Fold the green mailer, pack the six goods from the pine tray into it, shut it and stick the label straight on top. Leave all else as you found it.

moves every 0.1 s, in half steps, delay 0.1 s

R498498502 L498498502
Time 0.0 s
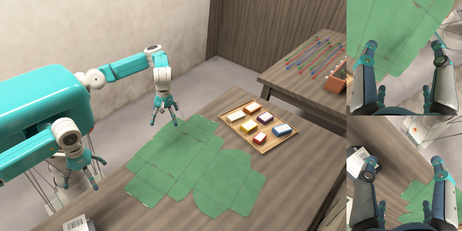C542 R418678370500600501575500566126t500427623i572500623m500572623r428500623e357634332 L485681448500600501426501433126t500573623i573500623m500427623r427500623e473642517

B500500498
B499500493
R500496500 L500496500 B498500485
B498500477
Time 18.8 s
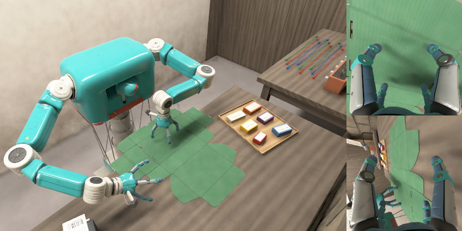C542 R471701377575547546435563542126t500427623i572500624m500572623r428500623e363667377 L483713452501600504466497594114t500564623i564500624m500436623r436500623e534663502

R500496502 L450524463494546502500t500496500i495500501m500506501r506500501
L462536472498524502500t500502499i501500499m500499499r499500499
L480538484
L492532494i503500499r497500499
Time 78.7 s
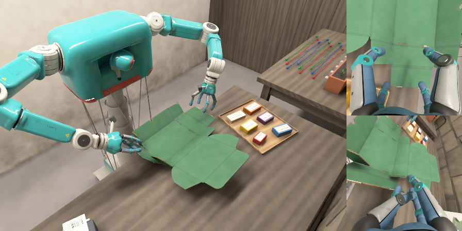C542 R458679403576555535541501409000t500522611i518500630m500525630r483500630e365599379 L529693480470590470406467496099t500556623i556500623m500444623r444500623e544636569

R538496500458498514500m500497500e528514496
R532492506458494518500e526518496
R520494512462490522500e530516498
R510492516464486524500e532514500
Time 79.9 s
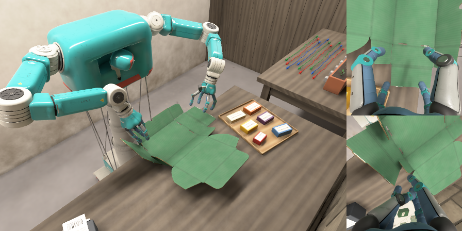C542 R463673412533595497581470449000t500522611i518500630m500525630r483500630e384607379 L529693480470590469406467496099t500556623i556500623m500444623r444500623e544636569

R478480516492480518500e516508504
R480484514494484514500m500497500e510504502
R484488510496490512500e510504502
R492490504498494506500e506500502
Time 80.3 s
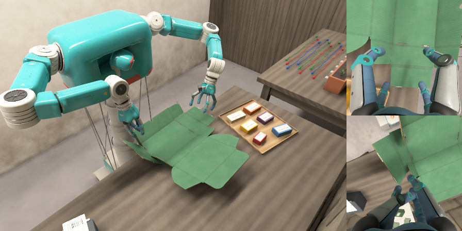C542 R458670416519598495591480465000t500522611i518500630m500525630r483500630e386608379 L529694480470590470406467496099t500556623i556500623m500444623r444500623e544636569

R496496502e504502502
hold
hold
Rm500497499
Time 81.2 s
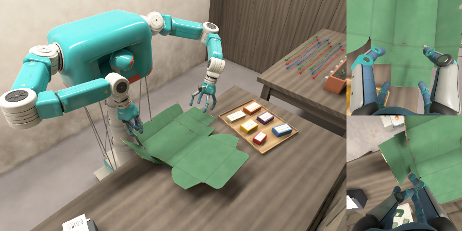C542 R457669416516598495593483467000t500517615i521500631m500527631r479500631e387608379 L529693480470590470406467496099t500556623i556500623m500444623r444500623e544636569

Rt500436495i535500491m500532491r465500491
Rm500518494
hold
Rt500496498
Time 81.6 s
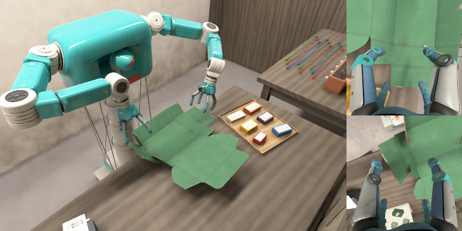C542 R457669416517598495593483467121t500434627i567500625m500569624r433500625e387608379 L529693480470590470406467496099t500556623i556500623m500444623r444500623e544636569

hold
Rt500501499m500499500r499500500 Lt500490503i496500502m500505502r504500502
Lt500469506i487500505m500515506r513500505
Lt500449501i472500508m500528508r525500507
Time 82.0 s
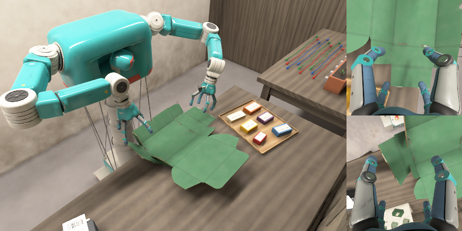C542 R457669416517598495593483467126t500427624i572500623m500573623r428500623e387608379 L529693480470590470406467496097t500554624i556500624m500444623r445500624e544636569

Lt500438488i469500506m500530506r534500505
Lt500449482i473500502m500525502r525500503
Li481500499m500515500
Lt500484489i492500499m500506500r505500500
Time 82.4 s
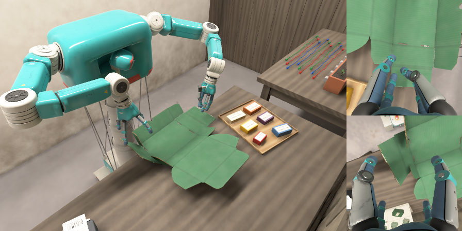C542 R457669416517598495593483467126t500428623i573500623m500572623r427500623e387608379 L529693480470590470406467496005t500490620i528500632m500472632r472500631e544636569

Lt500494495i495500500r505500500
R502498502t500502500i497500500m500498500r503500500 L502498500502496502500t500496497r505500499
R516504514500496504500t500505502i493500503m500493503r507500503 L518506494506478514500r505500499
R534510528500494506500t500503500i497500500m500497500r502500500 L536516488510458528500m500507499
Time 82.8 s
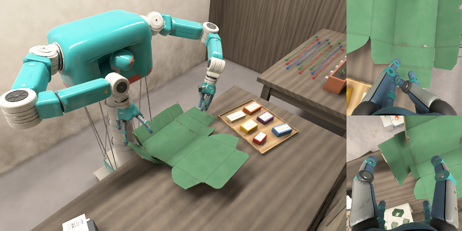C542 R457669416517598495593483467126t500428623i572500623m500572623r427500623e387608379 L529693480470590470406467495000t500480613i520500631m500473632r478500631e544636568

R546512537502494506500t500506501i492500502m500492502r508500502 L546522485512448536500i501500500
R546512537502494508500t500516503i476500504m500476504r524500504 L548520485514444536500i502500500
R542512534502492508500t500503500i498500499m500498499r502500499 L544518485514444536500
R544510537502492506500t500500498i502500497m500502497r497500497 L544520485512446536500i499500500
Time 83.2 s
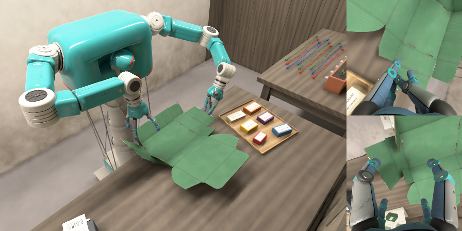C542 R466672423511599496595488472111t500437625i561500626m500561626r438500626e400611383 L538698476460585466425448459000t500481614i518500631m500474632r482500630e544640565

R544510537502492506500i507500496m500507496r492500496 L546522487512446536500t500497497m500506498
R544512537502492506500t500501499i501500498m500501498r499500498 L546520487514446536500m500505498
R544516537502494506500t500504500i498500499m500498499r503500499 L544520487514444536500t500498498i500500499m500503499
R544522537502494508500t500509501i490500501m500490501r509500501 L542518486512448534500t500495496i502500500m500503499
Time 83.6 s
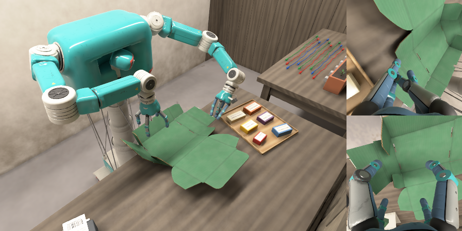C542 R475675431506600498597494477110t500437623i561500623m500561623r438500623e412614390 L548703472453577456465438429000t500481614i518500631m500476631r482500630e542645560

R546536537502492506500t500520500i473500500m500473500r526500501 L528512492508466522500t500495496
R548554535502492506500t500502500i498500500m500498500r501500500 Lt500496496i502500500
R538578526t500504500i491500500m500491500r510500500 L500496500500498500500t500498498
R526596518500498502500t500492499i512500499m500512499r490500498e528552538 Lt500498498
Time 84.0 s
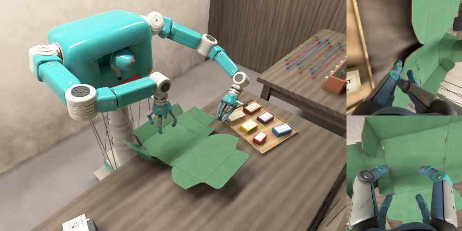C542 R485684438501600500598500483079t500452624i545500624m500545624r453500625e424620399 L554706470453572449495440420000t500479613i515500630m500475631r482500630e542648557

R518604510m500508499e518556534 Lt500499499i504500501
R516606506e512560534 Lt500499499i504500501
R512600506t500498500
R510590504 Lt500498498i503500500
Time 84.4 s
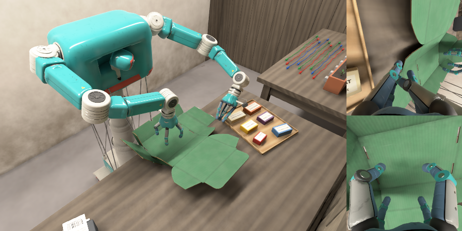C542 R490707441499600500599501483097t500444623i555500623m500555623r445500623e429632408 L554706470453572449495440420000t500480613i516500631m500475631r482500630e542648557

R506570502 Li503500500
R502550502
R498526502 Lt500497497i503500501
Rr500500501 L500500500t500497498
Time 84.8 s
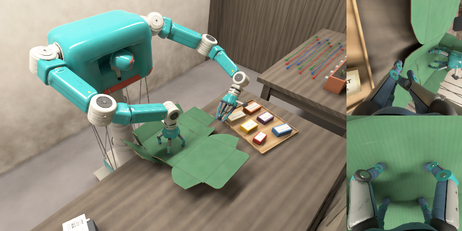C542 R492721442500600500599500484099t500444623i557500622m500556623r444500622e430641414 L554706470453572449495440420000t500480613i515500630m500475631r482500630e542648557

hold
Ri500500501 Li504500500
Rm500500501 Li502500500
Lt500497497i499500500
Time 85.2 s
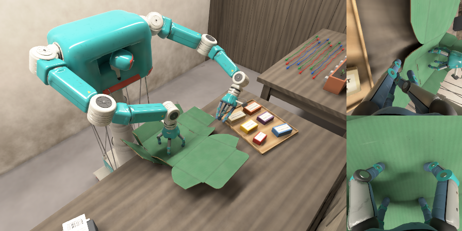C542 R492721442501600500599499484099t500443623i557500622m500556623r443500622e430641414 L554706470453572449495440420000t500480613i518500631m500475631r482500630e542648557

Ri499500502r501500502 L502498498
Rt500501501 L504498498
Rm500501501 Lt500497497i500500499
Li502500500
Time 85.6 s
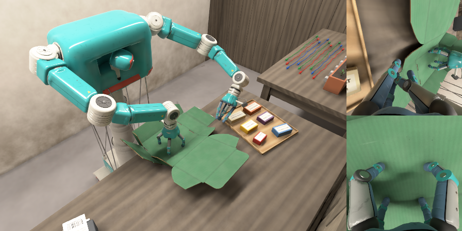C542 R492721442501600500599499484099t500443623i556500623m500556623r443500623e430641414 L554706470453572449495440420000t500479613i518500631m500475631r482500630e542648557

hold
Lt500497496i502500500
L504510494498500502500
Rt500502500 L506530486496498504500t500496496
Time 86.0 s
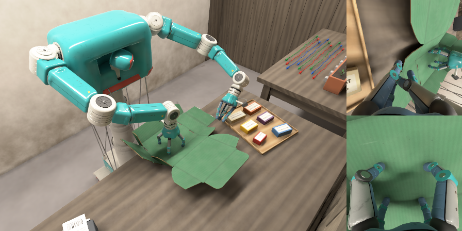C542 R492721442501600500599499484099t500443624i556500623m500556623r443500623e430641414 L554706470453572449495440420000t500479612i516500630m500475631r482500630e542648557

L506546480494498504500t500497497i504500501
Rt500502499 L508552480494498506500t500497498i504500501
L496542476494498506500
L474520466i503500500
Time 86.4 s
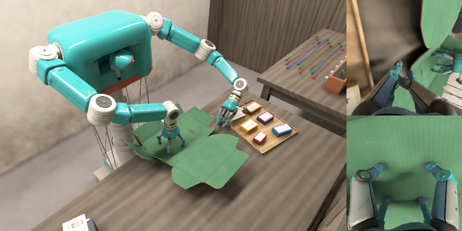C542 R492721442501600500599499484098t500444623i556500623m500556624r443500623e430641414 L555714466451568446498437423000t500479612i516500631m500475631r482500630e539653549

Rt500499500i500500502 L460504472498504496500t500498498i503500500
Rm500501500r502500501 L454494489494516488500t500497497m500503499
L458490506490522484500i503500501m500503499r497500501
Ri501500501 L462490516488524480500t500496496m500503499r495500501
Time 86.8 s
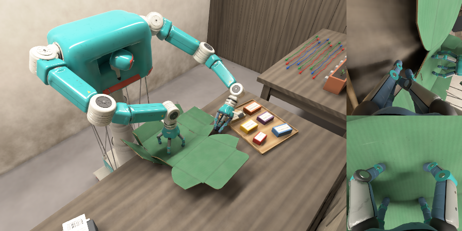C542 R492721442501600500599499483098t500445623i556500623m500556624r443500623e430641414 L549716462451567445495435424000t500480613i516500630m500476631r488500629e538655549

Rm500501499 L468488524488526480500r495500501
Ri501500501r503500501 L466488524486526480500t500498498i504500500r495500501
L462486520486526480500i502500500r497500501
Rm500499500 L458486516484526482500i499500500
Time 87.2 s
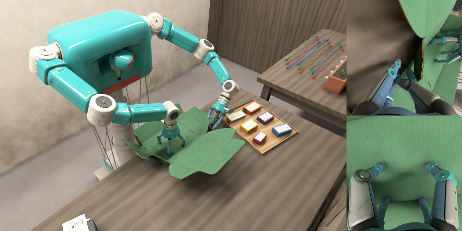C542 R492721442501600500599499484099t500444623i556500623m500557623r443500623e430641414 L540714466451569448469430436000t500479612i518500631m500475630r483500630e538655558

Rr503500501 L456486509484526482500r498500501
Ri502500501 L456484499484524484500
L458486494482524484500i500500499
Rr504500501 L464488490482526484500i502500500r499500500
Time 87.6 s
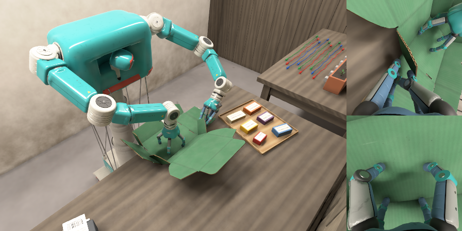C542 R492721442501600501599500484099t500444623i556500623m500556623r443500623e430641414 L530711468451570448448429453000t500479612i518500631m500475630r482500631e538654564

L472490488482526484500r501500500
L474494486480524484500i502500500
L474496484480524484500r498500500
L476498482482524484500r500500499
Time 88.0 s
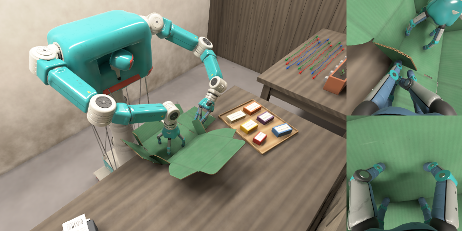C542 R492721442501600501599500484099t500444623i556500623m500556623r443500623e430641414 L523709466450569447432431475000t500479612i516500630m500475630r482500631e537655564

L480502478482524482500
L480504474482524482500r501500499
L490504482488514490500r501500499
Rr504500502 L508498504504494506500i506500501r495500501
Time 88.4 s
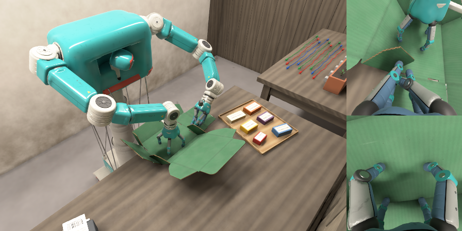C542 R492721442501600501599499484099t500444623i556500623m500556623r443500623e430641414 L518709462449568447421439498000t500479612i513500630m500475630r487500630e536658561

L520496522516480516500i507500501
L524496524520474518500i507500501
L526498520522474518500i508500501
L526500516522474520500i508500500
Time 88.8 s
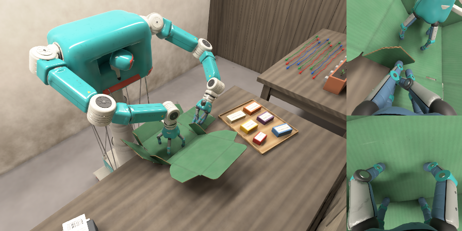C542 R492721442501600500599499484098t500444623i556500623m500556623r443500623e430641414 L521709465450568447427434485000t500479612i514500630m500475630r487500630e536656563

Ri502500500 L522502510516478516500i508500500r501500499
Rr504500502 L512502504508488508500i507500501r496500501
L504500500i501500500
Li498500500r494500501
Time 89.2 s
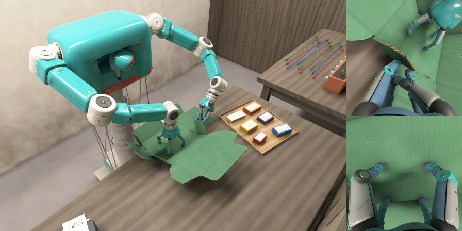C542 R492721442501600500599500484099t500444623i556500623m500556623r443500623e430641414 L525709467450569448437429467000t500479612i519500630m500475630r488500630e537655565

Li498500500r499500500
L512496514496504498500i498500500r498500500
Ri501500501 L531490548488510496500i498500500
L541488578482514492500
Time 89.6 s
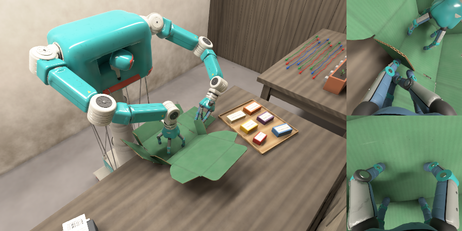C542 R492721442501600500599499484099t500444623i556500622m500556623r444500623e430641414 L526709468450569447437429468000t500479612i519500631m500475630r484500630e537655566

Rr505500501 L533490592478518490500
Ri501500502 L507498594476520490500
L469512594476520490500
L443522595474522490500
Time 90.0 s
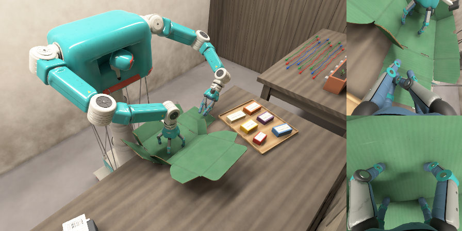C542 R492721442501600500599499484099t500444623i556500622m500556623r444500623e430641414 L532707485448564444430430484000t500479612i518500631m500475630r482500631e534652582

Ri501500502 L435524595474522490500
L433526589474522490500
Rr505500502 L433532579478520490500m500504500
L437542557484514494500
